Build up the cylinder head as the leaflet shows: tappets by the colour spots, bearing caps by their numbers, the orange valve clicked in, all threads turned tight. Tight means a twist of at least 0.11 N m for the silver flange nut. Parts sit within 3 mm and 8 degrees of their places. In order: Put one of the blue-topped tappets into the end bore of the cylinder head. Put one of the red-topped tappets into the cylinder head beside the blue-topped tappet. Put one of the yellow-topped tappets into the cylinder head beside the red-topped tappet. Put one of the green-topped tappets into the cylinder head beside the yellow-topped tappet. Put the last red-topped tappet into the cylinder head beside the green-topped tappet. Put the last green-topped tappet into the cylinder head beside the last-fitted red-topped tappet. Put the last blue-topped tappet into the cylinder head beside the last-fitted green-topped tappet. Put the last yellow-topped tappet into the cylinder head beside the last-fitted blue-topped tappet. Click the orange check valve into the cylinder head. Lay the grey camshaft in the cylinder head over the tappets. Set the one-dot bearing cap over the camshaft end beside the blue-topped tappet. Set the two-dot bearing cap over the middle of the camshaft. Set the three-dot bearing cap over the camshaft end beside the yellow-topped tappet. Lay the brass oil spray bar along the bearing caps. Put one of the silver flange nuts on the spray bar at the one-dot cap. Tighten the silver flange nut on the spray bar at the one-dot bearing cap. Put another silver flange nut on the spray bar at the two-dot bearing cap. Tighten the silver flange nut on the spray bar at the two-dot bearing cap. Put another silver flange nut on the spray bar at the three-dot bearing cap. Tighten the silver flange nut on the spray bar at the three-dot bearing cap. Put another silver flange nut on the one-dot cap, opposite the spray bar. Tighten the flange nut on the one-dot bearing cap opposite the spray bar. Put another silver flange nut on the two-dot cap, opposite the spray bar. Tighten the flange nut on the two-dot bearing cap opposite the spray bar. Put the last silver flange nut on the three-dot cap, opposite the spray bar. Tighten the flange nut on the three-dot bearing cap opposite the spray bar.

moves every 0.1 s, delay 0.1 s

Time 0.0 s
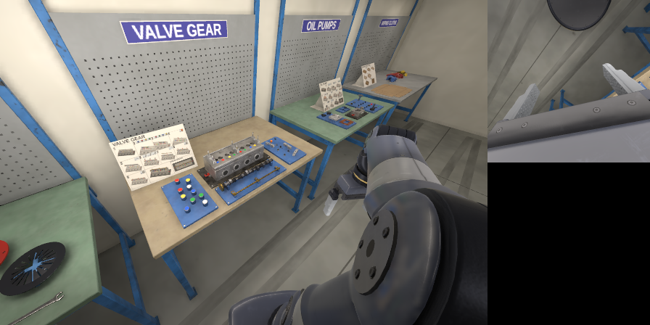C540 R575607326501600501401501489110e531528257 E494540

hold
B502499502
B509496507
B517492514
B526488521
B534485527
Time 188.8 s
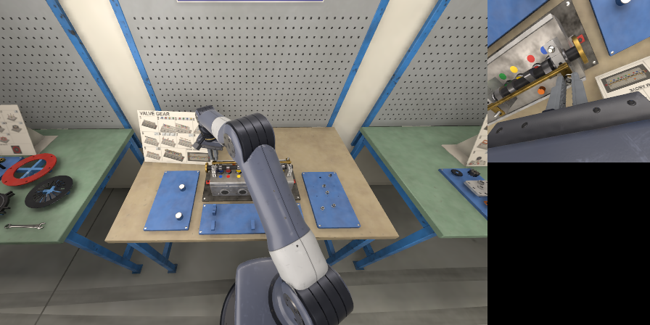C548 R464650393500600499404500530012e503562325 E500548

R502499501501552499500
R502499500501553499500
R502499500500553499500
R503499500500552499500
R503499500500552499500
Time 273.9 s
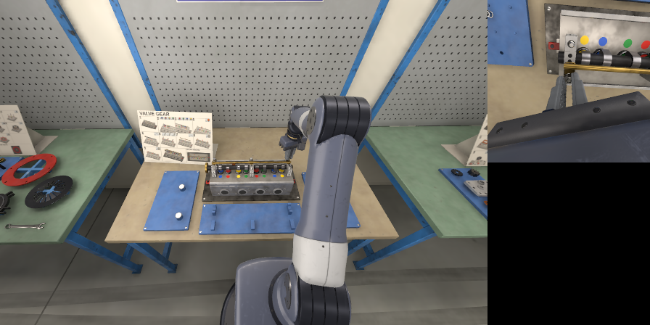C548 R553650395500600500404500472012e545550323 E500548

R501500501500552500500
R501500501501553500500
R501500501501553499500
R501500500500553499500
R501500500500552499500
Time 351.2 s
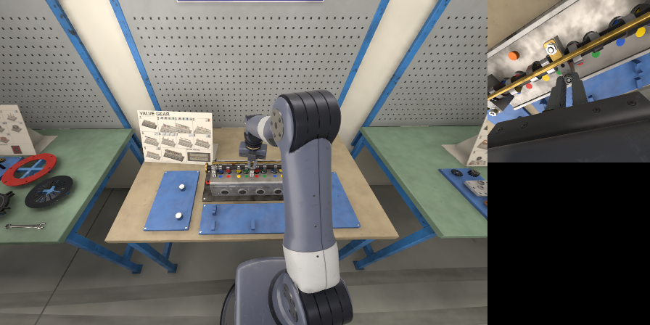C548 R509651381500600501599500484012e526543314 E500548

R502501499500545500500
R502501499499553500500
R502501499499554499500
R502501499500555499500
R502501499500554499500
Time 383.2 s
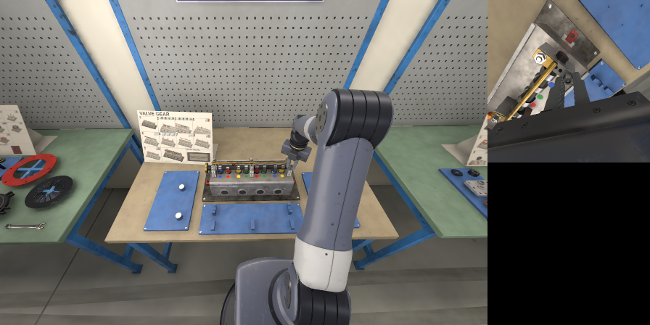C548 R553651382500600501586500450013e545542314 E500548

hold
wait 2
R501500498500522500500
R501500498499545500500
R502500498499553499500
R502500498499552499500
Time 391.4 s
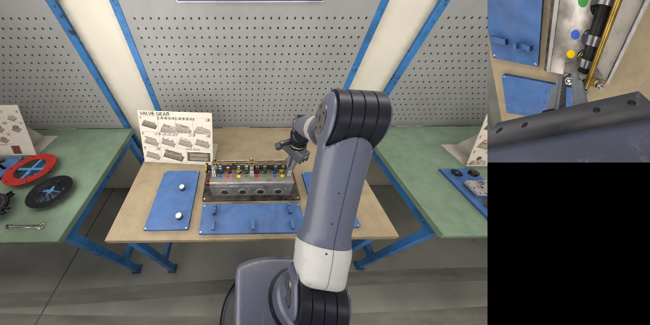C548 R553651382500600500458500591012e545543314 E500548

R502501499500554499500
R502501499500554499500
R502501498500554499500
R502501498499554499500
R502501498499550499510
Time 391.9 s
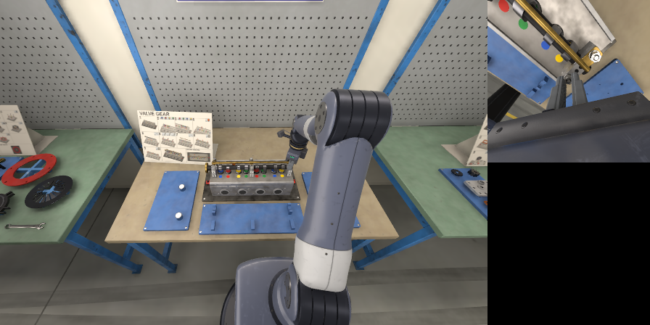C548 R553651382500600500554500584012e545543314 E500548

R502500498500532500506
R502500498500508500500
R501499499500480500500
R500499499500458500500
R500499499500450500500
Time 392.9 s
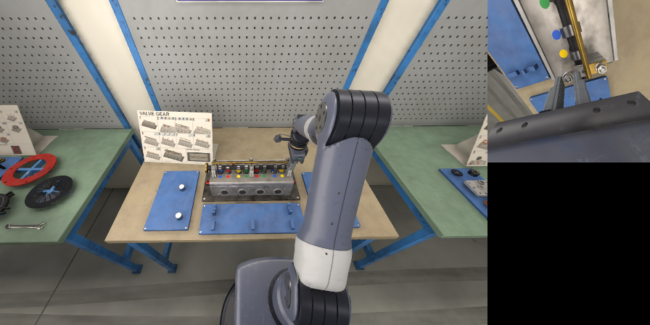C548 R553651382500600500491500600018e545543314 E500548

R500499499500448500500
R500499499500447501500
R500499499500447501500
R501500499501447500500
R501500499501448500500
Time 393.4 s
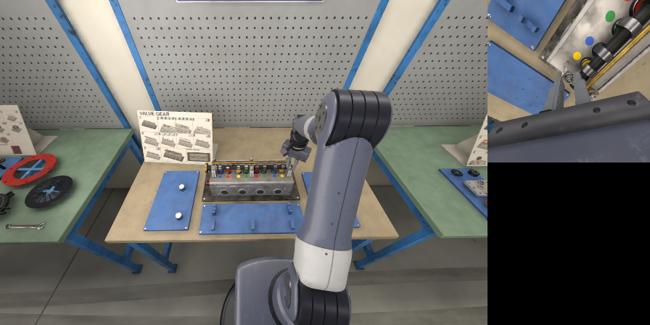C548 R553651382500600499411500546018e545543314 E500548

R500499499500448500500
R500499499500447500500
R500499499500448501500
R501499499500448501500
R501500500500448500500
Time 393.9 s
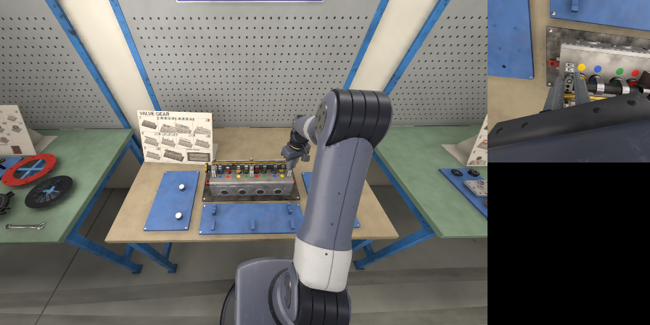C548 R553651382500600500414500449018e545543314 E500548

R500500500501447500500
R500499499500447501500
R500499499500447501500
R500500499501447500500
R500500499501447500500
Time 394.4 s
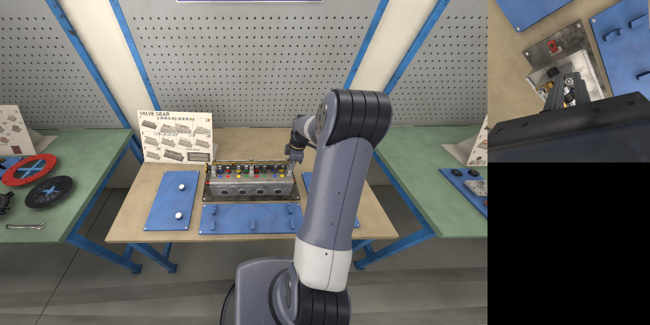C548 R553651382500600500496500400018e545543314 E500548

R500499499500448500500
R501499499500448501500
R501499499500451501489
R500500499501470500500
R501501498500489500500
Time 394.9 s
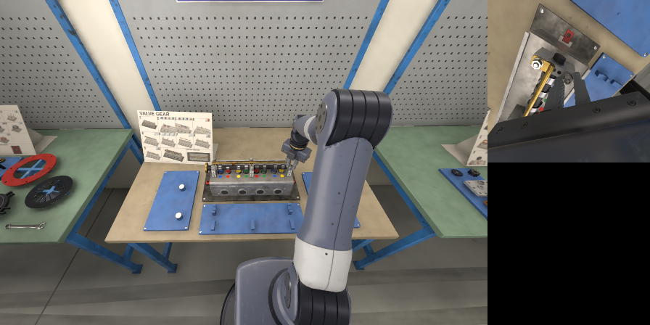C548 R553651382500600500581500442014e545543314 E500548

hold
hold
R501501498500523499500
R501501498500546499500
R501501498499553500500
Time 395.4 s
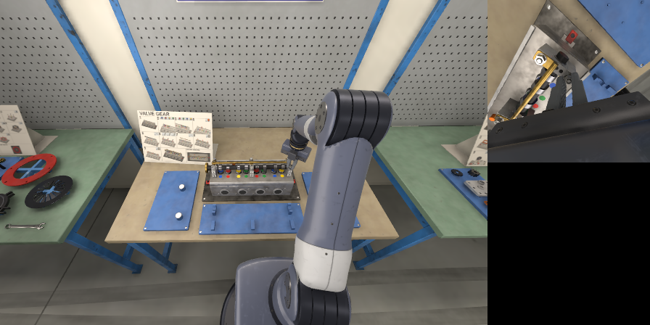C548 R553652382500600501579500439012e545543314 E500548

R501501498499554500500
R501501498499554499500
R501501498499553499500
R501501498500555500500
R501501499500554500500
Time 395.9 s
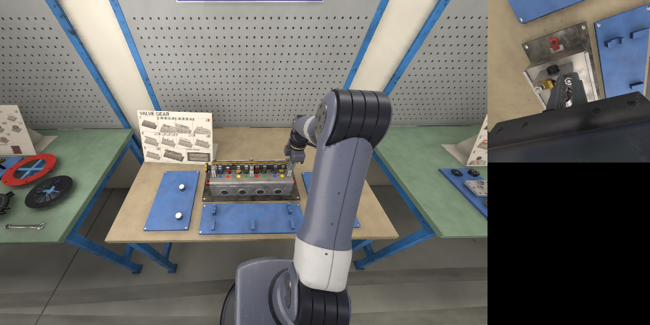C548 R553652382500600500492500400012e545543314 E500548

R501501499499554499500
R501501499499554499500
R501501499500553500500
R501501499500554500500
R501501499500554499500
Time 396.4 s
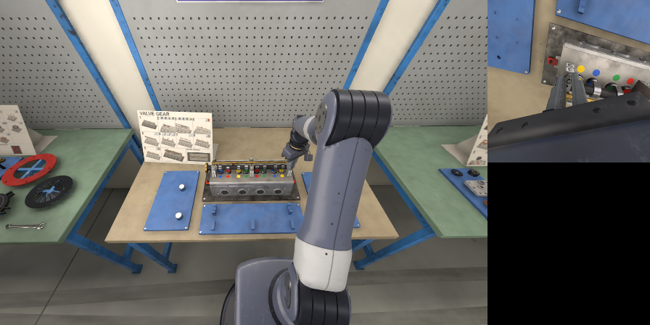C548 R553652382500600500411500454012e545543314 E500548

R502501500499554499500
R502501500499553500500
R502501500500554499500
R502501500500554499500
R502501499500554499500
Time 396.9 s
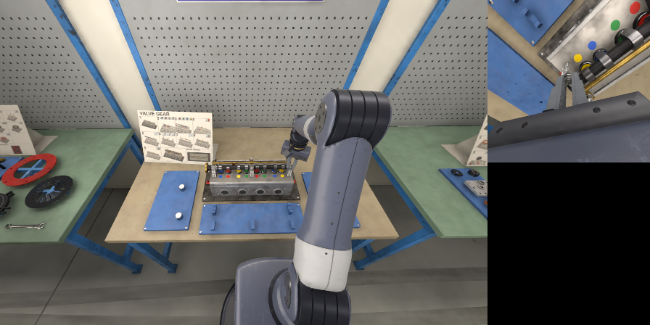C548 R553652382500600499414500550012e545543315 E500548

R502501499500554499500
R503501499500554499500
R503501499500554499500
R503501499499554499500
R503501499499553499500
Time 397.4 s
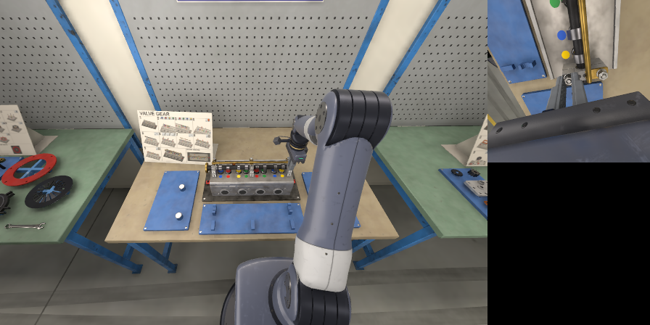C548 R553652382499600500497500600012e546543314 E500548

R503501498499554499500
R503501498499554499500
R503500498499551499510
R502500498499531499506
R502499498500508499500
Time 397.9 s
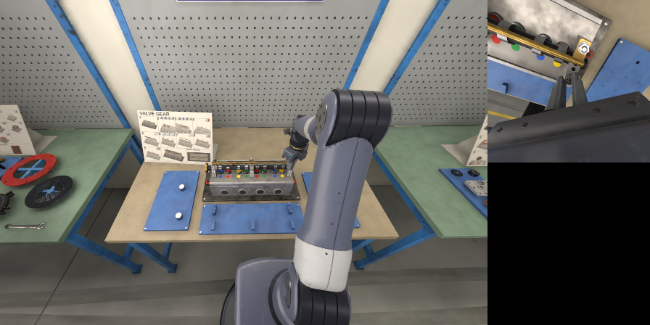C548 R553652382499600500581501558013e546543314 E500548

R501499499500480499500
R500499499500458500500
R500499499500449501500
R500499499500448501500
R501500499501447500500
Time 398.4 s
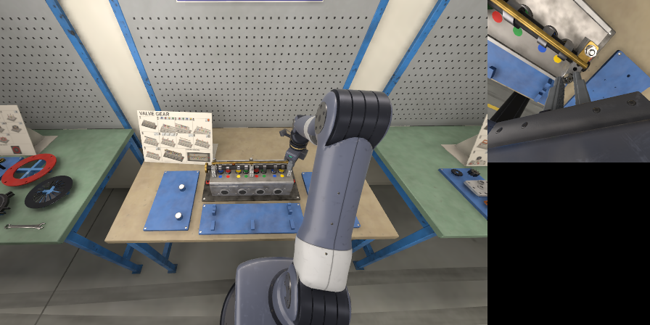C548 R553652382500600500550500587018e545543314 E500548

R500500499501447500500
R500499499500447501500
R500499499500447501500
R501500499500447500500
R501499499500448500500
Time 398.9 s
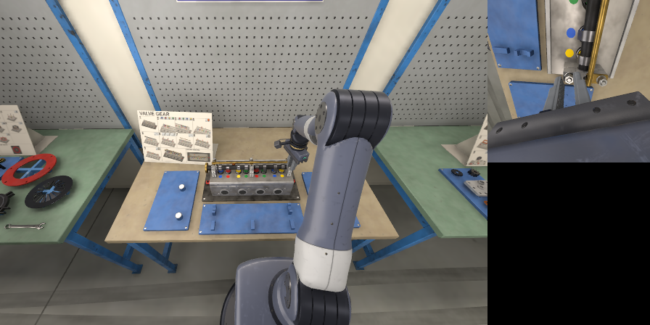C548 R553652382500600500453500588018e545543314 E500548

R500499499500448501500
R500499499500448501500
R500500499501447500500
R500500499501447500500
R500499499500447501500
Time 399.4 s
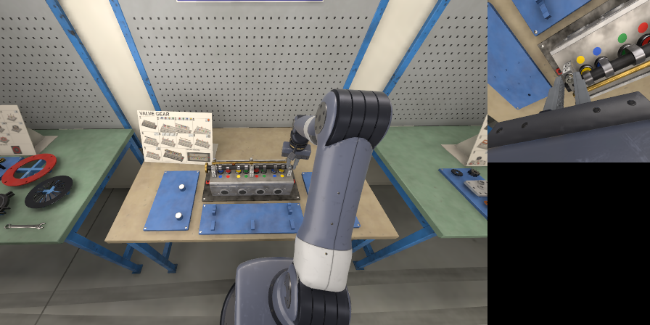C548 R553652382500600500400500507018e545543314 E500548

R501499500500447501500
R501500500500448500500
R500500499501448500500
R500499499501447500500
R501499499500447500500
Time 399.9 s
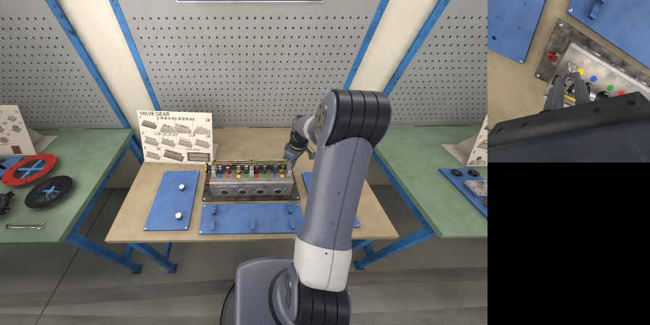C548 R553652382500600500440500420018e545543314 E500548

R500499499500448500500
R500499499500447501500
R500499499500447501500
R500500499500447501500
R500500499501448500500
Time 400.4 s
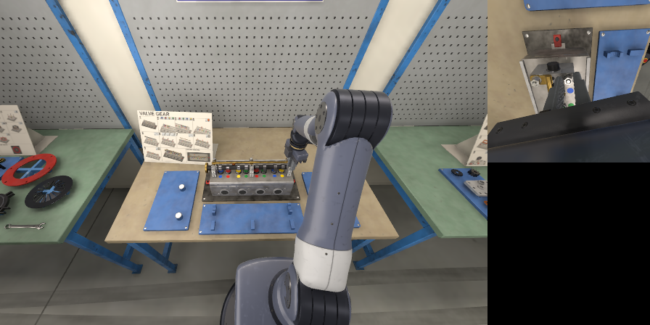C548 R553652382500600500537500407018e545543314 E500548

R501500499501452500489
R500500499500469500500
R501500498
R501500498500499500500
hold
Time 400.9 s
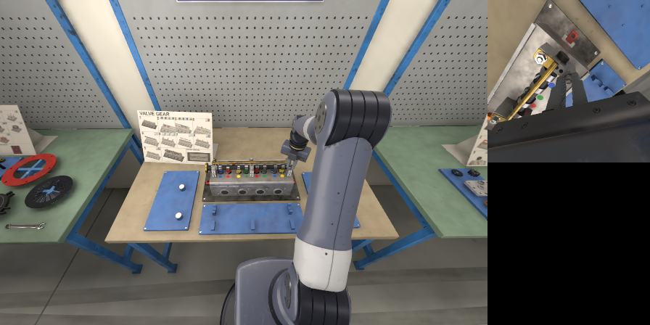C548 R553652382500600500587500450012e545543314 E500548

hold
R502500498500522500500
R502500498500543500500
R502500498500551500500
R501500498499552499500
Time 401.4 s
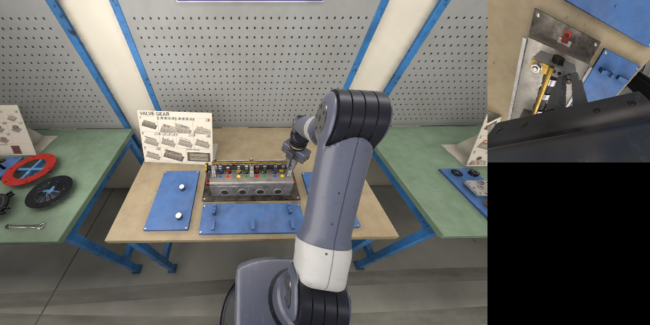C548 R553652382500600501560501420012e545543314 E500548

R501500498499552499500
R501500498499552500500
R501500499500551500500
R502500499500552499500
R502500499499551499500
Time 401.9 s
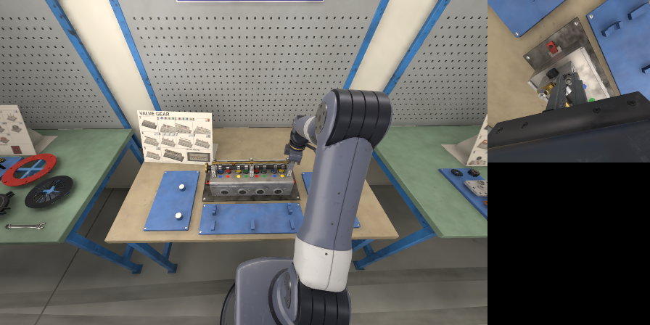C548 R553652382500600501467500406012e545543314 E500548

R502500499499551500500
R501500499500551500500
R502500499500551499500
R502500499500551499500
R502500499499550499500
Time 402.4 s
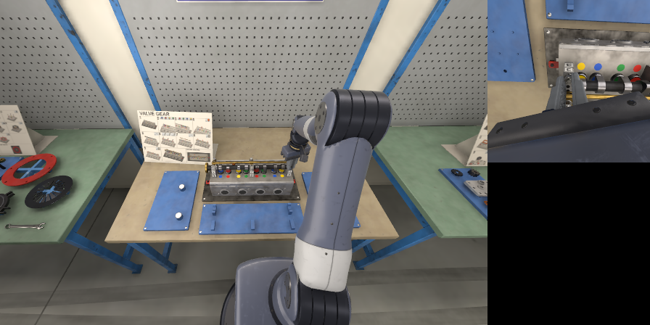C548 R553652382500600500403500474012e545543315 E500548

R502500499499550499500
R502500499500551499500
R502500499500551499500
R502500499500551499500
R502500499500551499500
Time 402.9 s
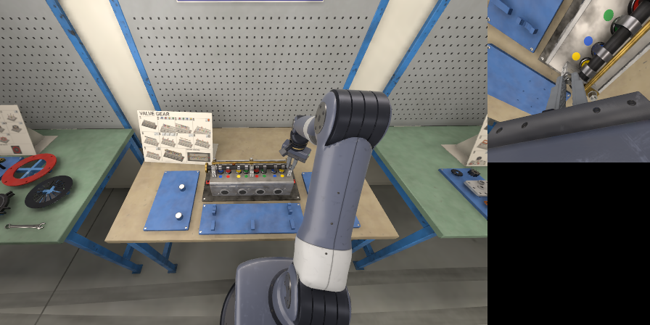C548 R553652382500600500424500565012e545543315 E500548

R502500499500551499500
R502500499500551499500
R502500499499550499500
R502500499499551499500
R502500499500550499500
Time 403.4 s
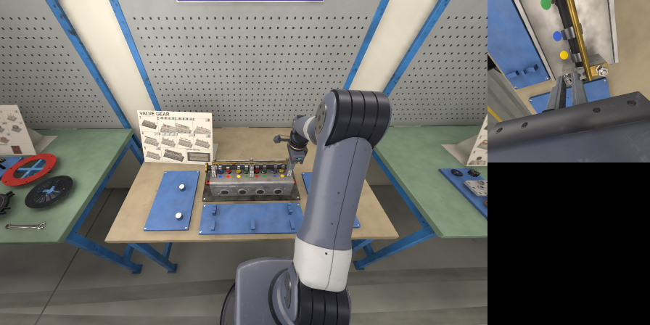C548 R553652382500600500510500600012e545543315 E500548

R502500498500545499500
R502500498500539499500
R502500498500532499500
R502500498500526500500
R502500498499522500500
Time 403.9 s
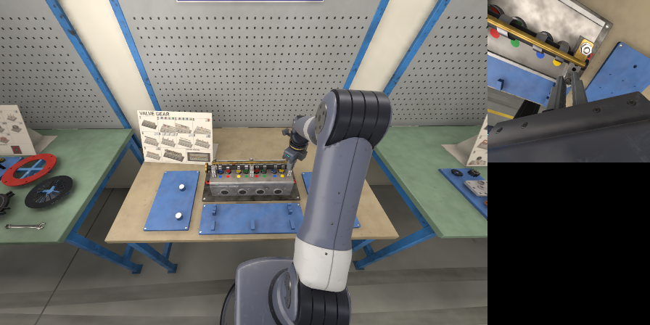C548 R553652382500600500575500567012e545543314 E500548

R502500498499517499500
R502500498500511499500
R502500498500507500500
R502500499500505500500
R501499499500498500500
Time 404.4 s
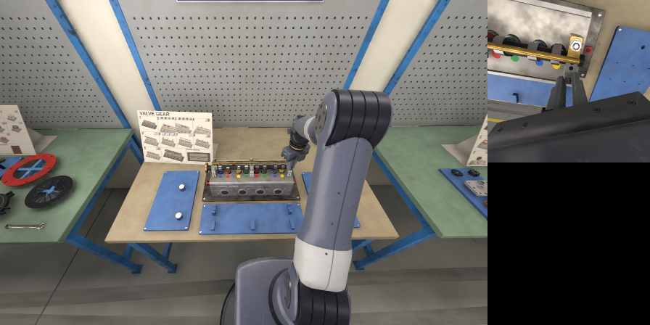C548 R553652382499600500588500547012e545543314 E500548

hold
hold
hold
hold
R501499499500500500510
R501499499500500500503
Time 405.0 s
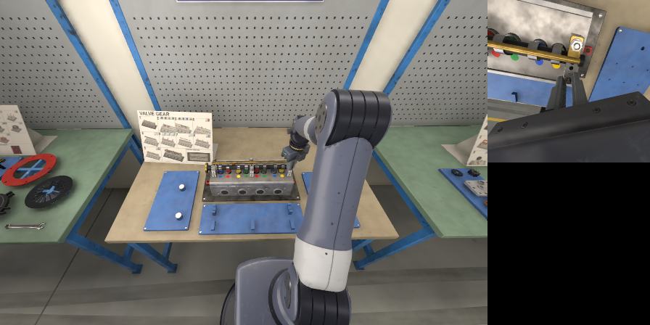C548 R553652382499600500587500550014e545543315 E500548

R500494499500500500504
R500486499
R500475495500500500519
R500467489
R500464480500500500515
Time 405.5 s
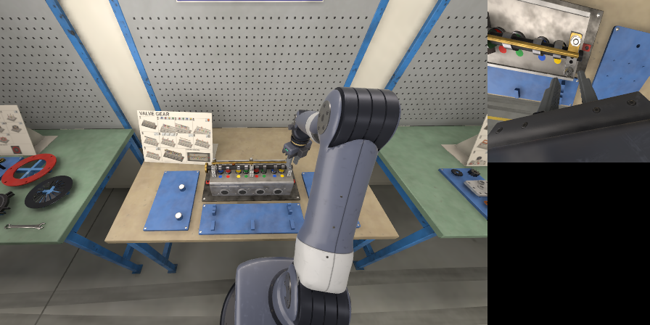C548 R553644380499600500587500549035e545540311 E500548

R501466471
R501469467500500500512
R501472468
R501476473500500500505
R501483480
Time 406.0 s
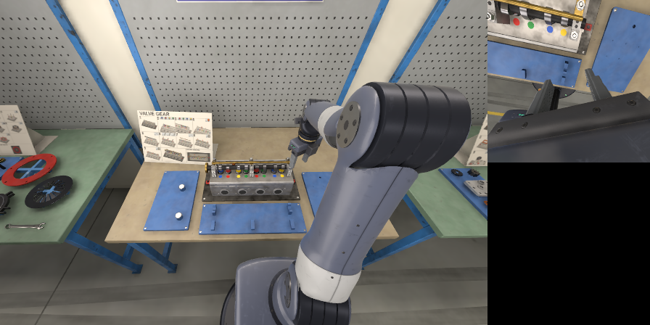C548 R554627365500600501587500549059e543530292 E500548

R500490488
hold
hold
hold
hold
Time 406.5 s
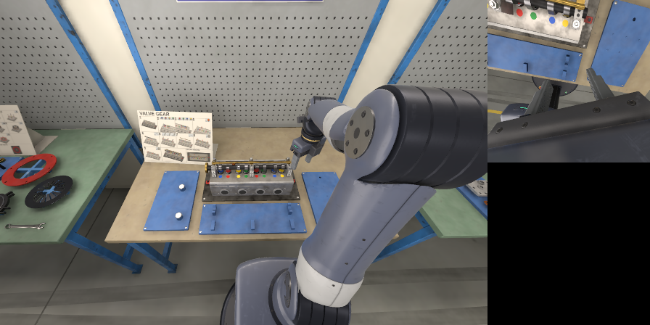C548 R554623361500600501587500549060e542528285 E500548

hold
hold
hold
hold
hold
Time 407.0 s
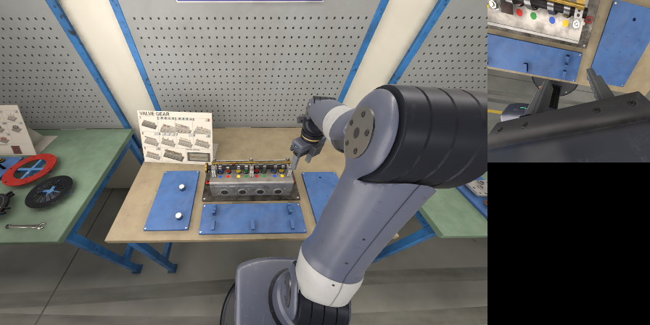C548 R554623361500600501587500549060e542528286 E500548

hold
hold
hold
hold
hold
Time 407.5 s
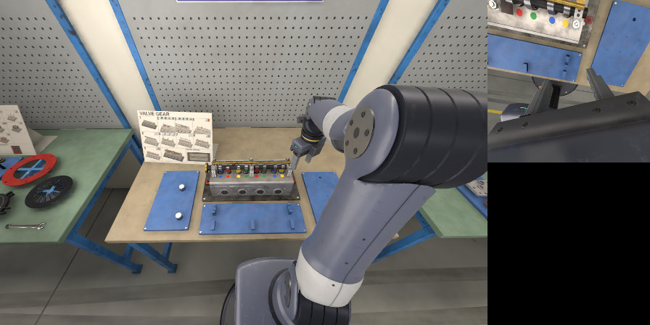C548 R554623361500600501587500549060e542528286 E500548

done
